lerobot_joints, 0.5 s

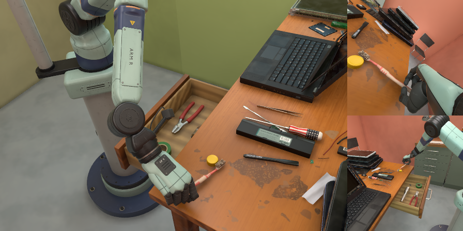R joints 54 57 -40 85 -78 -38 81, 206 -662 776, 4 -14 -99, 60 -79 14, 0, tips 19 36 106, 19 55 108, 6 45 63, -10 43 56, -22 41 51. Camera 173 -1063 1447, 7 71 -70, 98 -20 -10
{"j1.pos": 54.4, "j2.pos": 56.6, "j3.pos": -39.7, "j4.pos": 84.8, "j5.pos": -77.8, "j6.pos": -38.5, "j7.pos": 80.8, "grip.pos": 0, "thumb_x.pos": 19.0, "thumb_y.pos": 35.9, "thumb_z.pos": 106.4, "index_x.pos": 19.4, "index_y.pos": 55.1, "index_z.pos": 107.9, "middle_x.pos": 6.4, "middle_y.pos": 45.2, "middle_z.pos": 63.1, "ring_x.pos": -9.8, "ring_y.pos": 43.2, "ring_z.pos": 56.2, "little_x.pos": -22.2, "little_y.pos": 41.4, "little_z.pos": 51.3}

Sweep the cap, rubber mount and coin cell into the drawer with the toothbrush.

{"j1.pos": 54.2, "j2.pos": 50.6, "j3.pos": -40.2, "j4.pos": 98.0, "j5.pos": -72.9, "j6.pos": -42.0, "j7.pos": 67.3, "grip.pos": 0, "thumb_x.pos": 20.9, "thumb_y.pos": 54.9, "thumb_z.pos": 94.4, "index_x.pos": 22.1, "index_y.pos": 38.4, "index_z.pos": 95.3, "middle_x.pos": 6.5, "middle_y.pos": 45.2, "middle_z.pos": 63.0, "ring_x.pos": -9.9, "ring_y.pos": 42.4, "ring_z.pos": 56.8, "little_x.pos": -21.9, "little_y.pos": 41.4, "little_z.pos": 51.3}
